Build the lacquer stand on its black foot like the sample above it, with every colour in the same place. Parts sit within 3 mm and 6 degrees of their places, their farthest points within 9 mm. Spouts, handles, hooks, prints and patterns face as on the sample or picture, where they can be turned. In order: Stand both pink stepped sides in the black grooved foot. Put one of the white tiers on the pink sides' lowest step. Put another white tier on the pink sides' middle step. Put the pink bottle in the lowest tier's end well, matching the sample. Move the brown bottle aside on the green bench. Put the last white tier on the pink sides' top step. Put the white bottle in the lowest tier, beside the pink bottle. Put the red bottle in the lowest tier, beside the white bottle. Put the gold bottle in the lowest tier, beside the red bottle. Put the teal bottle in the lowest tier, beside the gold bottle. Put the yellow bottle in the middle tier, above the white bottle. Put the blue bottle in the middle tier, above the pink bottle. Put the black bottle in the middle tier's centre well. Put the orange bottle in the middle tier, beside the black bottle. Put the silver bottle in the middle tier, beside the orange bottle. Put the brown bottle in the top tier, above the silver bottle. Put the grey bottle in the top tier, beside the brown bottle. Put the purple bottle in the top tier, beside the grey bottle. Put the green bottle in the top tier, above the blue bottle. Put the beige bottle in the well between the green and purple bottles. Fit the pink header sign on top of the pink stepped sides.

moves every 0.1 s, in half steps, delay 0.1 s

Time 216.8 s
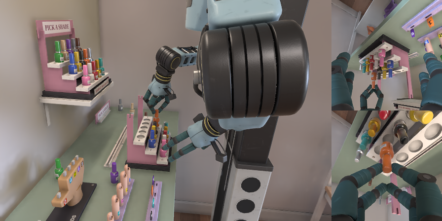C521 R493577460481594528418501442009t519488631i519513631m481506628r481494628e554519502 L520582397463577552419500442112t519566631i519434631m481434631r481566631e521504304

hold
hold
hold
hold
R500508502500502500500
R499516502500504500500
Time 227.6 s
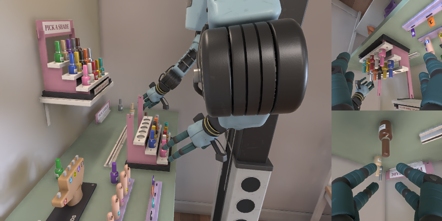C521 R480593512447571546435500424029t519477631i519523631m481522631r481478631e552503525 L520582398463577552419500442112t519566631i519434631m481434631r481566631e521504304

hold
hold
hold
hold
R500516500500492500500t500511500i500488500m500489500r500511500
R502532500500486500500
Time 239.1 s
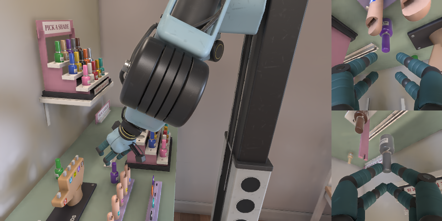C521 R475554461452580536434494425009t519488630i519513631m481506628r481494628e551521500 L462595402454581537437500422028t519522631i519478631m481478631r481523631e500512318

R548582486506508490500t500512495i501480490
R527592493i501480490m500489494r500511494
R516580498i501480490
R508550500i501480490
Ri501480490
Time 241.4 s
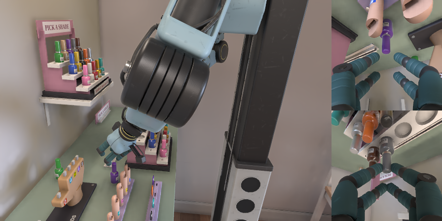C521 R483575459459581542428500430010t518487631i519514631m481506628r481494628e554522495 L462596403454581537437500422020t519518631i519482631m481482631r481519631e500512318

Rt500495500i500505500m500505500r500495500 L500524502
Rt500490500i500509500m500511502r500489502 Lt500504501i500496502m500500502r500500502
R500496502t500493500i500507500m500512502r500488502 Lm500502501r500498501
R500480502i500504500m500510502r500490502 L502500500t500491497i500513495m500512495r500488495
R500460502 L502496500t500480492i500527486m500524487r500476487
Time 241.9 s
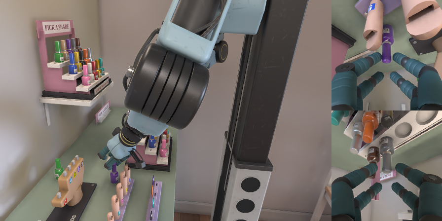C521 R483574459459581542428500430028t518478631i519522631m481518630r481482630e554522495 L462600403454581537437500422016t519517631i519485631m481488631r481512631e501514320

R496430507 L502478500t500501500i500500501m500499500r500501500
R488410519m500502500r500498500e492496518 L502452500t500495498i500512495m500508497r500493498
R474416547500498500500 L500418502t500486493i500524487m500519490r500482490
R459438576500496500500m500501500r500499500 L501388504t500481491i500529483m500525485r500475485
R447472605500494502500 L499364506t500482491i500527484m500523486r500477486
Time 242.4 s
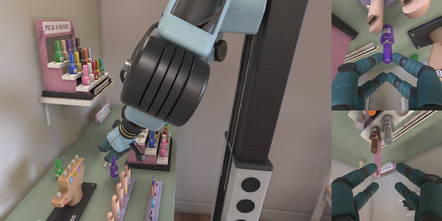C521 R480560465459581541429500429029t518477631i519522631m481522631r481478631e553521500 L462589403454581537437500422008t519513630i519489630m481495628r481506628e500510316

R442500625500494502500 L498352509
R445520639500494502500 L497354515t500483492i500526485
R452532643500494500500 L495368524m500522486e469472491
R463540645500494500500 L493406541500498500500e465496517
R473548646502494500500 L490446560
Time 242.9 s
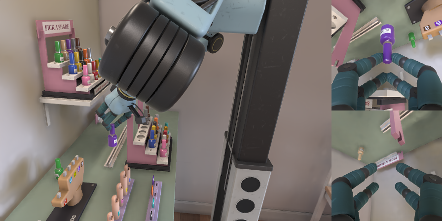C521 R470563489457581539432500427029t518477631i519523631m481522631r481478631e552513514 L461564405454581537437500422008t519513629i519489630m481495628r481506628e496503311

R480552647502494501500 L491486591500496500500
R482554646502492501500 L499510617500494500500
R482552646500492500500 L520520635500492500500
R477550645500492500500 L544522640500490500500
R473546638500494500500 L573514631m500521487r500478487
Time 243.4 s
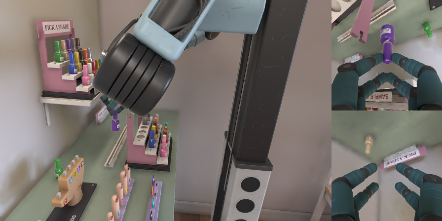C521 R465574518455581538436500423029t518477631i519523631m481522631r481478631e552499528 L461563426453581535440500420008t519513629i519489630m481495628r481506628e490512327

R472548624500494500500 L594506617500494502500
R474566597 L603506595502496501500
R481586566 L598512573
R490590535500498500500 L573526548
R497576513 L545536526
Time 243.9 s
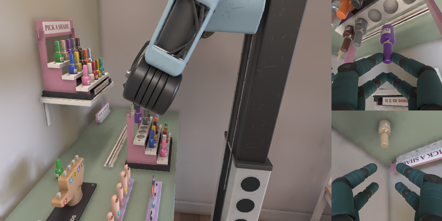C521 R459587540454581536438500421029t518477631i519523631m481522631r481478631e547497531 L478566447451581533443499418008t519513629i519489630m481495628r481506628e495523351

R500548500 L523532509
hold
R501508496 Lt500484493r500479487
hold
hold
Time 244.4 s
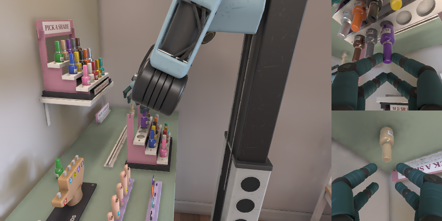C521 R459595541454581536439500421029t518477631i519523631m481522631r481478631e545504526 L482571449451581533443500418008t519513630i519489630m481495628r481506628e499524355

hold
L502506500500498500500
L502514501
L502522501e500500508
L504524499500498500500e499500506
L503518497
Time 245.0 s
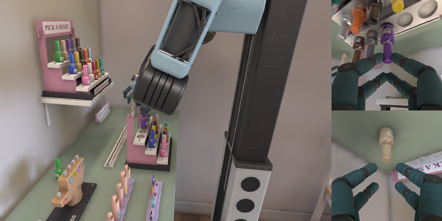C521 R459595541454581536439500421029t518477631i519523631m481522631r481478631e545504526 L482573449451581533444500417008t519513630i519489630m481495628r481506628e499524356

L501510498
hold
L501500498
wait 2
Lt500492497i500514494m500511495r500489495
Lt501500500i500499500m500501500r500501500
Lt500502500i500498500m500498500r500502500
Lt500504500i500496500m500496500r500504500
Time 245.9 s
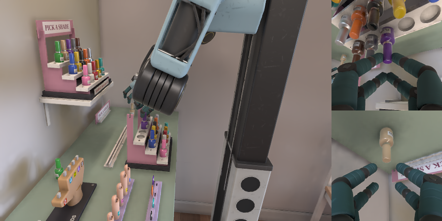C521 R459595541454581536439500421029t518477631i519523631m481522631r481478631e545504526 L482575450451581533444500417010t519514630i519488630m481495629r481507629e499524356

Lt500508500i500492500m500488500r500510500
Lt500509500i500492500m500487501r500512501
Lt500504501m500489502r500510502
Li500497501m500493502r500507502
L501488498m500496501r500504501
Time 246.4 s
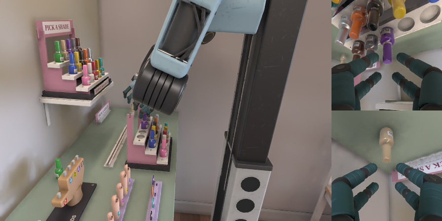C521 R459595541454581536439500421029t518477631i519523631m481522631r481478631e545504526 L482575449451581533444500417028t519523630i519479630m481481630r481519630e499524356

L501470498
L499440494
L495408487502496500500m500499500
L483394465503492497500
L466400436504484493500
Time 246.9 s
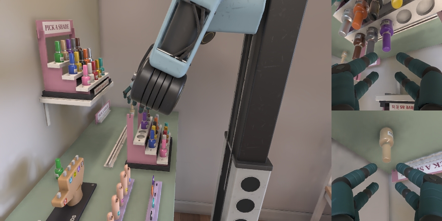C521 R459595541454581536439500421029t518477631i519523631m481522631r481478631e545504526 L482567449451581533445500417028t519522631i519478631m481478631r481522631e498524355

L450432405505476488500
L437472382506468484500
L427508367508464484500
L421530361510460483500
L419540361509458486500
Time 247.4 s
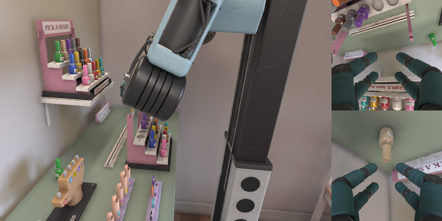C521 R459595541454581536439500421029t518477631i519523631m481522631r481478631e545504526 L472555431454584529459508409028t519522631i519478631m481478631r481522631e496521340

L416542364509454486500e513454400
L412542367505450486500
L406542373503446485500
L401544378501442485500
L396544385496438484500
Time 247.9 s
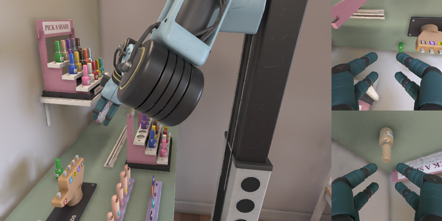C521 R459595541454581536439500421029t518477631i519523631m481522631r481478631e545504526 L455564404455588519491516402028t519522631i519478631m481478631r481522631e499513320

L392544394493434481500
L388544410491428478500
L391546432492420475500
L403550455493416473500
L420554484499412471500
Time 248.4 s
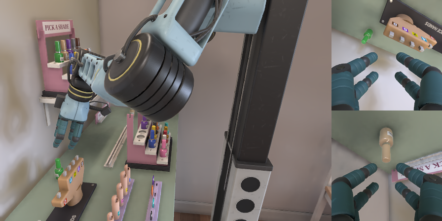C521 R459595541454581536439500421029t518477631i519523631m481522631r481478631e545504526 L432574384465594496538511408028t519522631i519478631m481478631r481522631e494512323

L439556511508410471500
L457558537514408474500
L471562560520406479500
L485564576523406484500
L496562585524410488500
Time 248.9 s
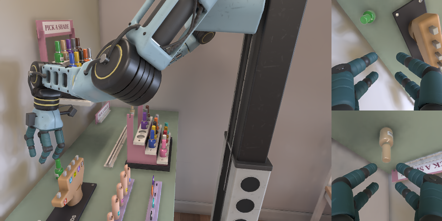C521 R459595541454581536439500421029t518477631i519523631m481522631r481478631e545504526 L419586385490599487586502449028t519522631i519478631m481478631r481522631e484515346

L503556580521424493500
L505546563518442498500
L506532542512462499500
L503516522
L502506510
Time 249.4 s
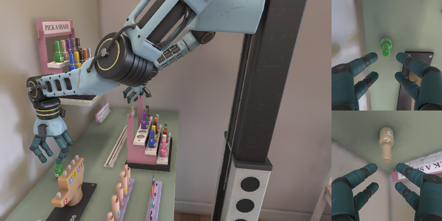C521 R459595541454581536439500421029t518477631i519523631m481522631r481478631e545504526 L419597399500600498600500497028t519522631i519478631m481478631r481522631e480514363

hold
hold
hold
L501488494499514502500
L497480488498532507500
